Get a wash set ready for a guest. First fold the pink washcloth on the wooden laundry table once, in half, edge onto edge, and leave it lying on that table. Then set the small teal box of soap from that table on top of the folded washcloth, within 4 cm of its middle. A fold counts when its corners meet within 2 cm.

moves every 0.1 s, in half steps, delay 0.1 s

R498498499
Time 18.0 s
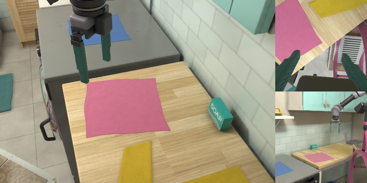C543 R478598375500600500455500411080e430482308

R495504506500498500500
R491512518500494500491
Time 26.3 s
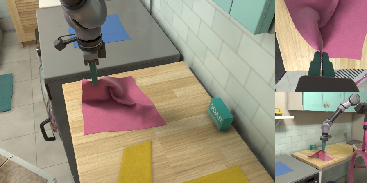C543 R469642408499599510514511401003e450507338

R503542428513500502500
R505548437511500501500
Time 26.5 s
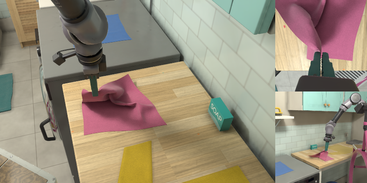C543 R470645402498599514514514402003e452506336

R502552447511500501500
R501552453510500503500
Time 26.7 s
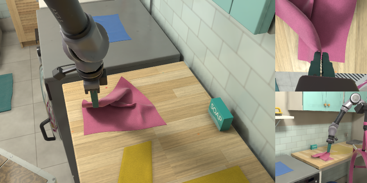C543 R471650395498598518513518403003e456506333

R502542465508500502500
R499530475506500501500
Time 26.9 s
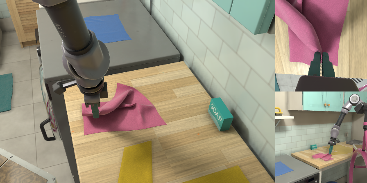C543 R471656390497598522513522403003e461508331

R499514488
R499506493
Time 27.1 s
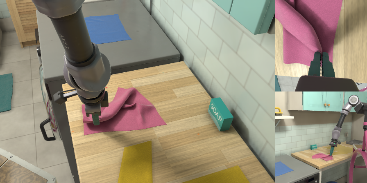C543 R471659388497597524513524404003e464510331

hold
hold
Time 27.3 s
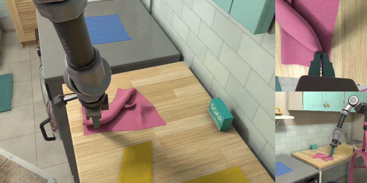C543 R471660387496597525513525404003e465511331

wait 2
R499498502
hold
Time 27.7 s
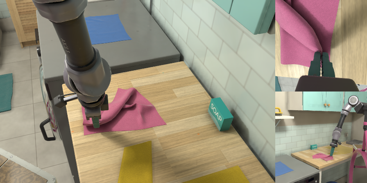C543 R471660387496597524513525404003e465511331

R500498500
hold
hold
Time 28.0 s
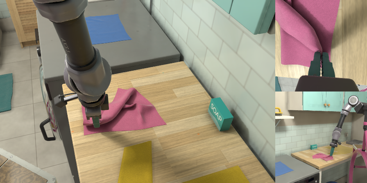C543 R471660387497597524513525404003e465511331

hold
R496504504500496500500
R492512507500494500500
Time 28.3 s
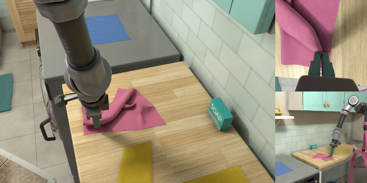C543 R471660387496597524513525404003e465511331

R492516507500494500500
R492514507500494500525
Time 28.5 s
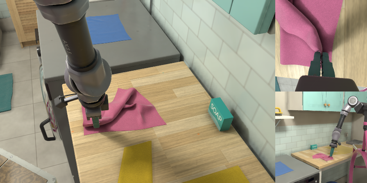C543 R471662388496597524516525404003e465512332

R494508504
hold
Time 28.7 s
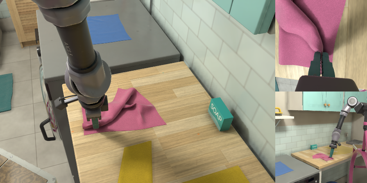C543 R470664389495597524518525405003e466514333

hold
hold
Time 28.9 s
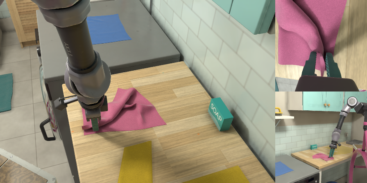C543 R470664389495597524518525405027e466514333

hold
R498498499498500499500
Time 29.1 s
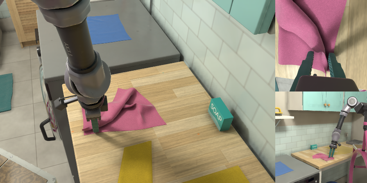C543 R470664389495597524518525405028e466514333

R492500489490500497500
R484500478482500495500
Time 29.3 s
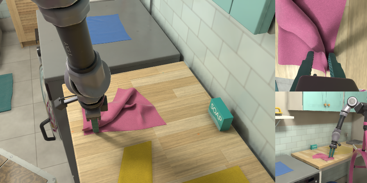C543 R470664389495597523518523404028e465514333

R478502469473500495500
R475502461467500494500
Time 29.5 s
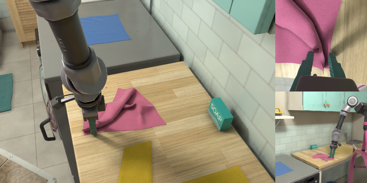C543 R467664385497599513518513403028e457512339

R476502463470500494500
R480502470476500495500
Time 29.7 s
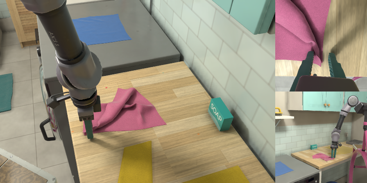C543 R466665382499600504518504402028e454512342

R489504481486500497500
R495504493
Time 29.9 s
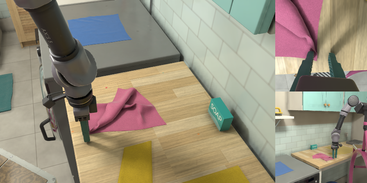C543 R464665379501600496518496402028e448512345

hold
hold
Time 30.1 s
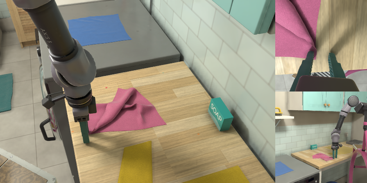C543 R464666379501600495518495402028e447513346

hold
R498486499
R497470501500498500500
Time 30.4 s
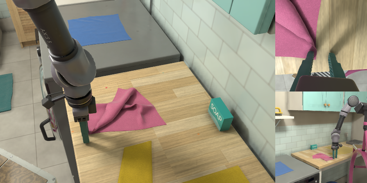C543 R464665379501600495519495402028e446512346

R501446507500494500500
R508434520502490501503
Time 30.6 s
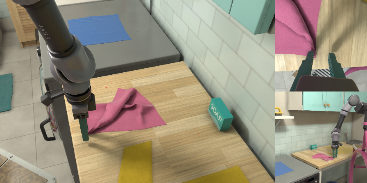C543 R464662379501600495520495402028e446511345

R519446550502486501500
R533470577502484501504
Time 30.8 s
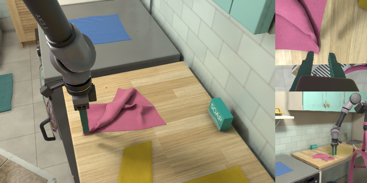C543 R465655382501600496524496403028e445507341

R536488592502482501500
R540494594502482501500
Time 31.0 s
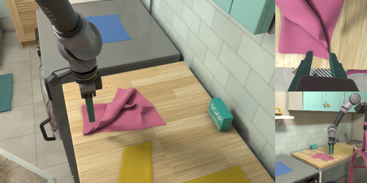C543 R469652391501600497530497405032e446508342

R538498598502482501500
R539502596503482499500
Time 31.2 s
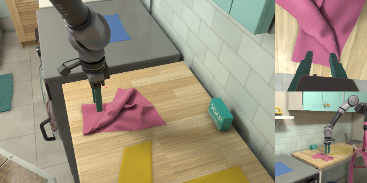C543 R473652401500600497536497407032e449512345

R538508593504482500500
R538510593504482500500
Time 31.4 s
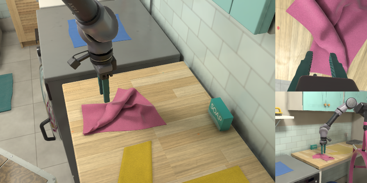C543 R477653411500600498542498409032e451518348

R537512590503484499500
R534512584503484499500
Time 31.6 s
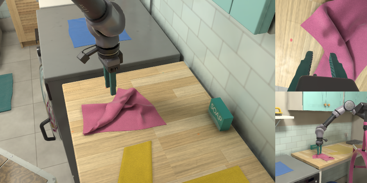C543 R481654421500600499548499412032e454525352

R524510564502488501500
R516506539503492499500
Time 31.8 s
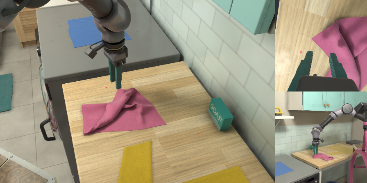C543 R484656430500600499553499415032e455533356

R504500518503496499500
R500498504
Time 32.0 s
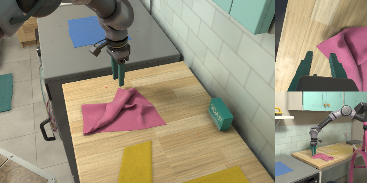C543 R486656433500600500554500416032e456537358

hold
hold
hold
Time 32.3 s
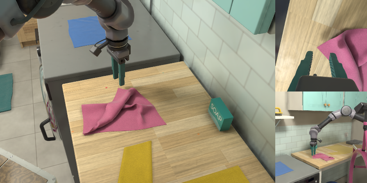C543 R486656433500600500555500416032e457538358

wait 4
R498508499500502500500
R498522499
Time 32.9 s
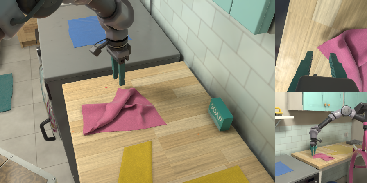C543 R486656433500600500555500416032e457538358

R498532499500504500500
R498536499
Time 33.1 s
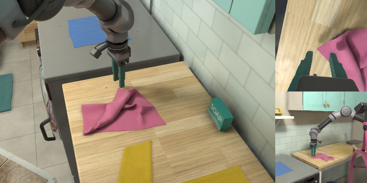C543 R486660433500600500554500416032e457539359

R498534499500504500500
R497528501
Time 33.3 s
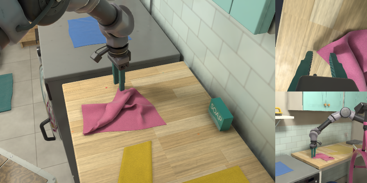C543 R486664433500600500553500415032e457542360

R497514501
R498502499
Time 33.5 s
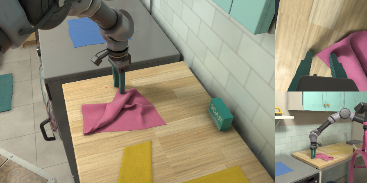C543 R486666434500600500552500414032e457544361

hold
R498502499500500500492
hold
R499500497
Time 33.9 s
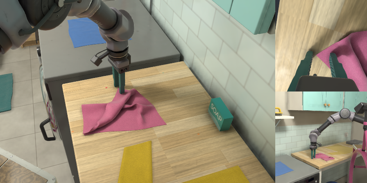C543 R486666434500600500552500414032e457545361

hold
hold
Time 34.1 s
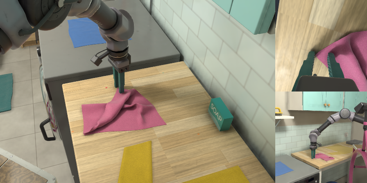C543 R486666434500600499552500414024e457545361

hold
R498500499502500501490
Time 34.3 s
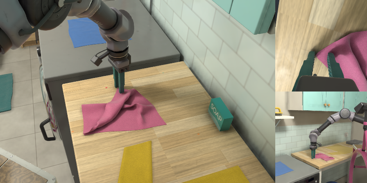C543 R486666434500600500552500414024e457545361

R499500497502500501490
R500502496500500500493
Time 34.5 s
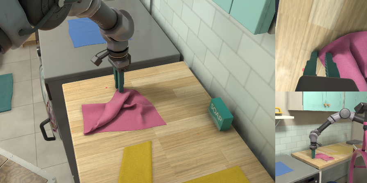C543 R486666434500600500552500414014e458545361

R502502492500500500493
R502500492500500500495
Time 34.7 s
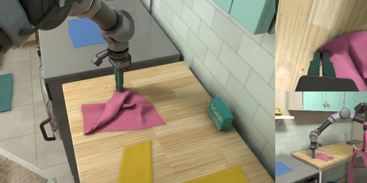C543 R486666433500600500552500414004e458545361

R502500492
hold
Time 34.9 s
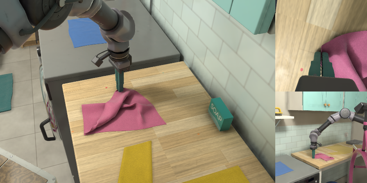C543 R487666433500600500552500414002e458544360

hold
hold
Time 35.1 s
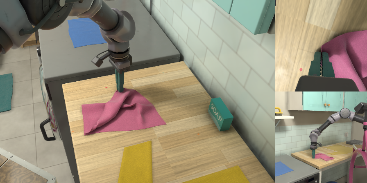C543 R487666433500600500552500414002e458544360

R502488492500498500500
R507470486502496501500
R517450480504494502500
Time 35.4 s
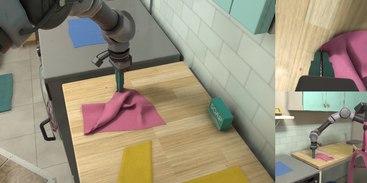C543 R487666432500600500552500415002e458543360

R523438471504490504500
R533432461506484505500
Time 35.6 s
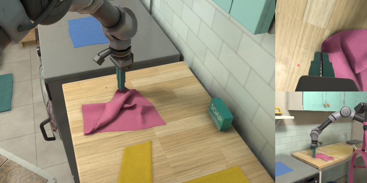C543 R489661430499600501554502416002e460539357

R541434449507480508500
R550446440509478509500e558462424
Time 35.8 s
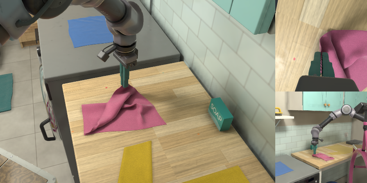C543 R492654427497600503558504419002e463534352

R555460436511478510500
R559482431511476510500
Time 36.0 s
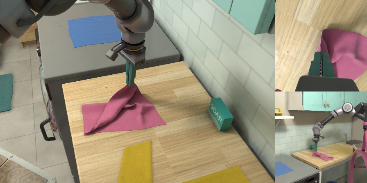C543 R497648421494600506564509424002e468529344

R559502431509476509500
R556526434509478509500
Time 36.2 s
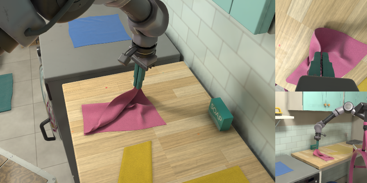C543 R504646414489599509570514430002e475528336

R550538440509480509500
R543546446507484508500
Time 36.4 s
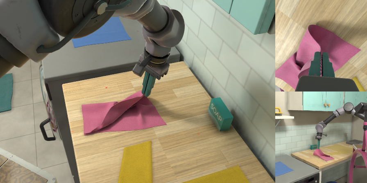C543 R510649407485598511575518437002e482530330

R536546455504486504500
R526540466504490502500
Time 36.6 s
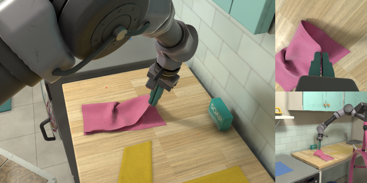C543 R515654401481597513578523442002e488534325

R518528478504494502500
R509512487
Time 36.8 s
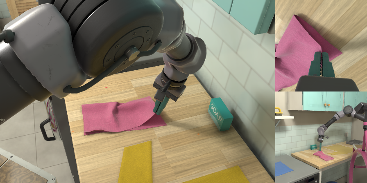C543 R518658397480597513580524445002e491538323

R500502496500498500500
hold
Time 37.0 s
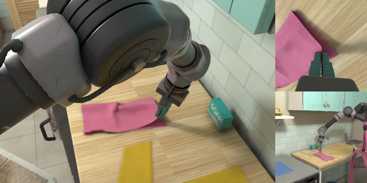C543 R520660396479597514581525446002e493539322

R498498499
hold
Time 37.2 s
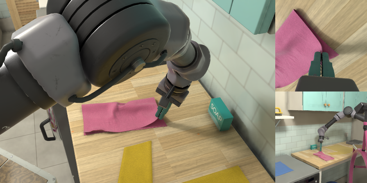C543 R520660396479597513581525447002e492539322

hold
hold
R501504494
